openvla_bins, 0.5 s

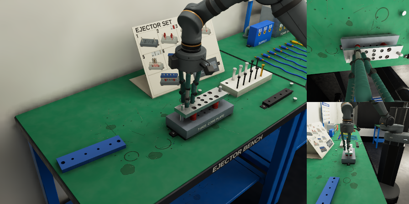R 121 -4 1106, 1 83 55, 19 -55 82, 22. Base. Camera 722, 0 -83 -56

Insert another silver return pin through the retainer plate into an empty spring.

129 124 127 128 128 128 44 128 128 128
